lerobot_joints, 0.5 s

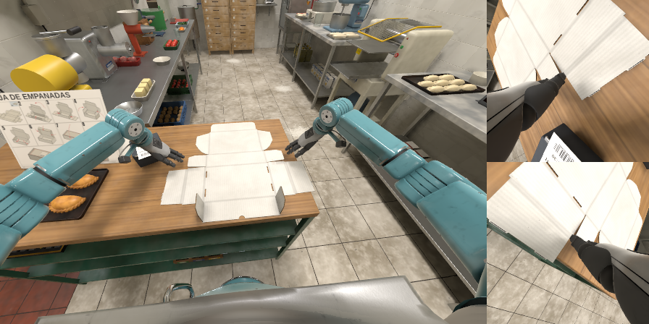R joints 57 38 -49 75 52 -77 -57, 580 -341 76, 20 -57 -80, 32 81 -50, 30, tips 55 104 74, 27 144 96, 4 154 101. L joints 62 39 -59 79 54 -76 -47, 572 306 76, 19 57 -80, -33 80 50, 31, tips 55 -104 74, 27 -144 96, 5 -154 101. Torso joints 386. Base. Camera 121 -7 558, 65 -6 -76, -9 -100 0
{"right_j1.pos": 57.3, "right_j2.pos": 38.2, "right_j3.pos": -48.9, "right_j4.pos": 75.1, "right_j5.pos": 51.5, "right_j6.pos": -77.2, "right_j7.pos": -56.7, "right_grip.pos": 31, "right_thumb_x.pos": 55.2, "right_thumb_y.pos": 103.9, "right_thumb_z.pos": 74.3, "right_index_x.pos": 27.1, "right_index_y.pos": 144.0, "right_index_z.pos": 96.3, "right_middle_x.pos": 4.3, "right_middle_y.pos": 154.0, "right_middle_z.pos": 101.2, "left_j1.pos": 61.6, "left_j2.pos": 38.6, "left_j3.pos": -59.0, "left_j4.pos": 79.0, "left_j5.pos": 53.7, "left_j6.pos": -75.6, "left_j7.pos": -46.8, "left_grip.pos": 32, "left_thumb_x.pos": 55.3, "left_thumb_y.pos": -103.6, "left_thumb_z.pos": 74.2, "left_index_x.pos": 26.8, "left_index_y.pos": -144.3, "left_index_z.pos": 96.1, "left_middle_x.pos": 4.7, "left_middle_y.pos": -154.5, "left_middle_z.pos": 101.1, "t1.pos": 385.7, "forward.pos": 0.0, "left.pos": 0.0, "turn_left.pos": 0.0}

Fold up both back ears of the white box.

{"right_j1.pos": 55.5, "right_j2.pos": 37.4, "right_j3.pos": -49.4, "right_j4.pos": 73.3, "right_j5.pos": 50.5, "right_j6.pos": -74.3, "right_j7.pos": -57.1, "right_grip.pos": 31, "right_thumb_x.pos": 55.3, "right_thumb_y.pos": 103.8, "right_thumb_z.pos": 74.3, "right_index_x.pos": 27.2, "right_index_y.pos": 144.1, "right_index_z.pos": 96.3, "right_middle_x.pos": 4.1, "right_middle_y.pos": 153.8, "right_middle_z.pos": 101.6, "left_j1.pos": 60.0, "left_j2.pos": 37.1, "left_j3.pos": -59.7, "left_j4.pos": 76.7, "left_j5.pos": 52.2, "left_j6.pos": -73.0, "left_j7.pos": -46.9, "left_grip.pos": 31, "left_thumb_x.pos": 55.3, "left_thumb_y.pos": -103.6, "left_thumb_z.pos": 74.2, "left_index_x.pos": 26.9, "left_index_y.pos": -143.7, "left_index_z.pos": 96.9, "left_middle_x.pos": 4.6, "left_middle_y.pos": -153.0, "left_middle_z.pos": 102.3, "t1.pos": 385.7, "forward.pos": 0.0, "left.pos": 0.3, "turn_left.pos": 0.0}
